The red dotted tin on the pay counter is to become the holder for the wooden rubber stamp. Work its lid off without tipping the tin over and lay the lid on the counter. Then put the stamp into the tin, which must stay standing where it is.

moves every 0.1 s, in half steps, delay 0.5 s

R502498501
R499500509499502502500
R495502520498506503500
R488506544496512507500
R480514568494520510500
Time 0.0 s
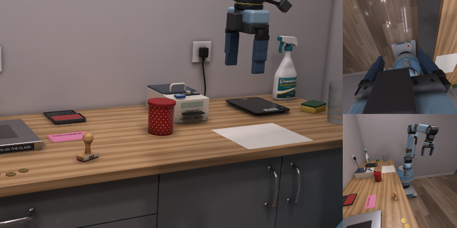C515 R548557570500600500451500587094e643488627

R478522587492524516500
R475528592490526520500
R474530594489528522500
R471534595491528523500
R471536595490526524500
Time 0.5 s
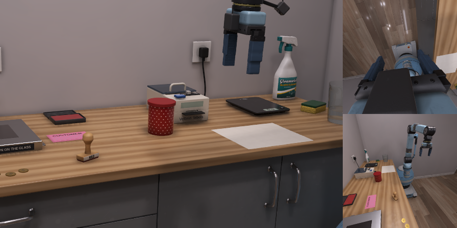C515 R546559577496600498457500590094e645487629

R471536595490526524500
R471536595492526525500
R472538593493526526500
R474540594494524525500
R472540593496524526500
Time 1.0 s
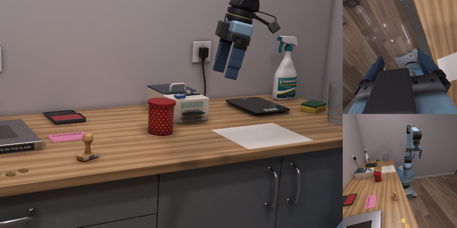C515 R539567601477597493480503598094e656487636

R472540593498524527500
R474542594499524525500
R473544596502522524500
R474544594504522524500
R474544594504520524500
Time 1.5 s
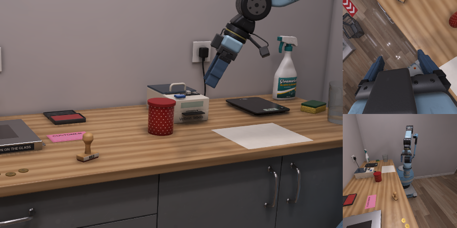C515 R531578626454589494502508600094e662487639

R474546594507520523500
R474546594510520522500
R475546595513518522500
R476548598513518522500
R476548598515516521500
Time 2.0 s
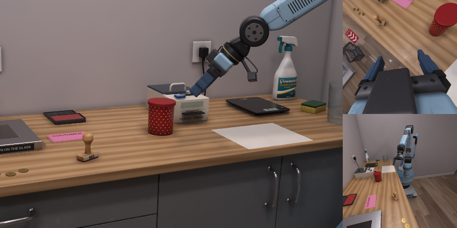C515 R525589649437577504519510598094e657487639

R478548592516514519500
R478544587517514518500
R483534567515510514500
R490522543511506509500
R497510524507504504500
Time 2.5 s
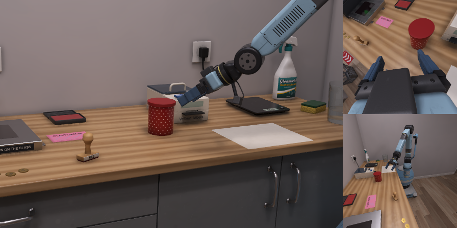C515 R518603676424560524535507593094e639488638

R498504511503502502500
R500500504
hold
hold
hold
